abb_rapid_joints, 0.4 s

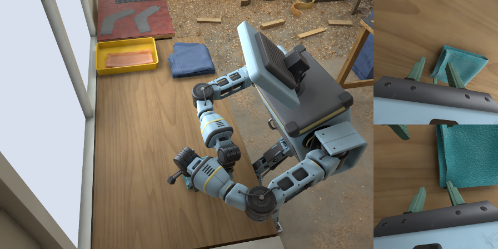R joints 112 -2 -97 94 -107 85 -85, 427 97 29, 17 0 -99, 4 -100 0, 50. L joints 112 21 -87 80 -87 94 62, 531 89 66, -18 -1 -98, 4 -100 1, 50. Torso joints 383. Base. Camera 752 709 1198, -19 -63 -75, -96 29 0
T_ROB_R: MoveAbsJ [111.6,-2.0,-96.7,93.6,-107.1,85.0,-85.0], vmax, fine, tool0;
T_ROB_R: g_MoveTo 49.7;
T_ROB_L: MoveAbsJ [111.8,20.7,-87.1,80.4,-86.8,94.1,61.8], vmax, fine, tool0;
T_ROB_L: g_MoveTo 49.7;
Set_torso [383.4];
Set_base [0.0,0.0,0.0];

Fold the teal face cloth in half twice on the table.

T_ROB_R: MoveAbsJ [112.8,-1.7,-95.6,94.4,-105.9,86.0,-84.8], vmax, fine, tool0;
T_ROB_R: g_MoveTo 49.6;
